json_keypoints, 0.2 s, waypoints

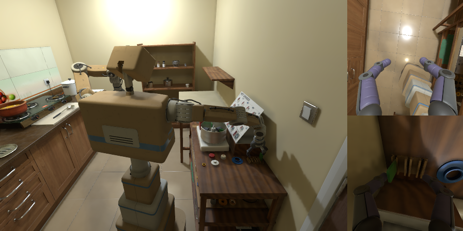R 365 -714 61, 24 -11 -96, -26 95 -17, 78, tips 0 -47 146, 0 48 147. L 402 336 352, 31 15 -94, 43 -90 0, 65, tips 0 41 146, 0 -41 146. Base. Camera -668 -443 822, 86 27 -43, 29 -96 -4
{"right": {"points": [336.3, -701.4, 176.6, 377.9, -761.1, 69.3, 352.5, -667.8, 52.4], "thumb": [0.0, -47.1, 146.0], "index": [0.0, 47.6, 146.7]}, "left": {"points": [364.9, 318.5, 464.7, 420.1, 297.5, 351.9, 383.7, 374.6, 351.9], "thumb": [0.0, 41.2, 145.9], "index": [0.0, -40.7, 146.4]}, "base": [0.0, 0.0, 0.000]}

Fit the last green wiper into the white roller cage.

{"right": {"points": [336.4, -701.3, 176.6, 377.1, -757.6, 68.7, 353.6, -671.2, 53.1], "thumb": [0.0, -43.8, 145.9], "index": [0.0, 42.8, 146.7]}, "left": {"points": [364.8, 318.5, 464.7, 420.1, 297.3, 351.9, 383.7, 374.6, 351.9], "thumb": [0.0, 40.9, 145.4], "index": [0.0, -41.3, 146.5]}, "base": [-0.1, 0.0, 0.000]}
